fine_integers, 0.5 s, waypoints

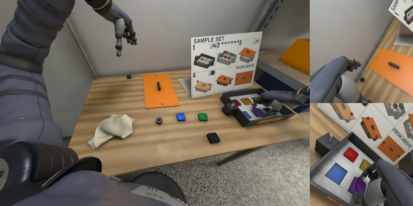R 576 -340 32, -5 -7 -100, 85 52 -8, 21, tips 15 21 124, 15 71 125, 7 44 63, -10 42 56, -22 42 51. L 493 278 267, 0 0 -100, -100 0 0, 96, tips 15 12 123, 21 -106 124, 4 -106 125, -13 -107 122, -28 -104 102. Base. Head 20 49. Camera 123 27 425, 62 23 -75, 34 -94 0
57556,-34039,3155,-15346,-27310,1372,2140,1547,2140,12412,1514,7115,12521,655,4444,6299,-1035,4203,5640,-2181,4165,5127,49336,27787,26689,-22216,22205,2,9600,1510,1199,12309,2108,-10568,12423,399,-10622,12529,-1252,-10686,12156,-2814,-10439,10221,0,0,0,3498,8483

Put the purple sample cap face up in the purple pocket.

57744,-33970,2955,-15954,-28225,1046,641,1573,2802,12321,1578,6373,12398,657,4453,6301,-1056,4227,5612,-2115,4081,5189,49393,27844,26609,-22225,22208,3,9600,1510,1198,12309,2108,-10568,12423,398,-10622,12529,-1252,-10686,12156,-2814,-10439,10221,-1,0,-10,3498,8483
